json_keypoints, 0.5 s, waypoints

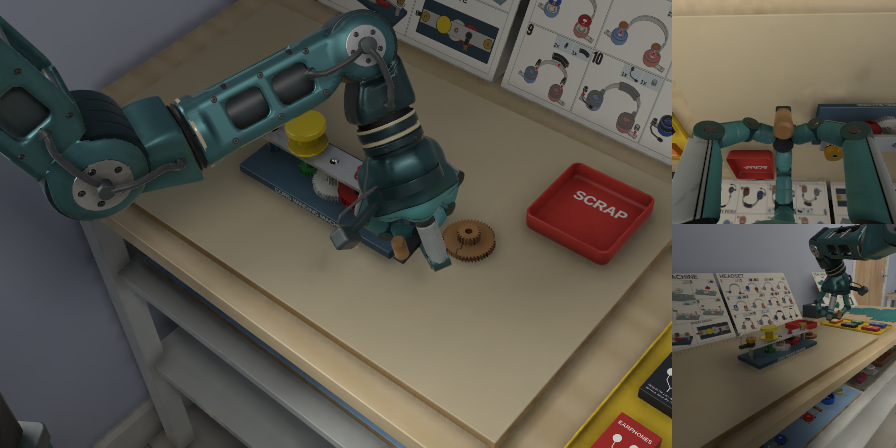R 280 -376 96, 16 -12 -98, 90 43 9, 17, tips 0 -17 135, 14 8 135, -14 8 135. Base. Camera -441 -454 894, 67 16 -72, 13 -99 -9
{"arm": {"points": [260.9, -361.4, 213.7, 263.4, -384.1, 94.5, 296.1, -368.3, 97.8], "thumb": [0.0, -17.1, 134.7], "index": [13.9, 8.0, 134.5], "middle": [-14.3, 8.3, 134.9]}, "base": [0.0, 0.0, 0.000]}

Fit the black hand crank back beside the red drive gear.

{"arm": {"points": [379.8, -303.4, 221.7, 373.4, -310.8, 101.6, 393.1, -301.3, 101.9], "thumb": [0.0, -5.2, 126.7], "index": [-3.1, -2.0, 120.5], "middle": [2.7, -1.7, 120.0]}}
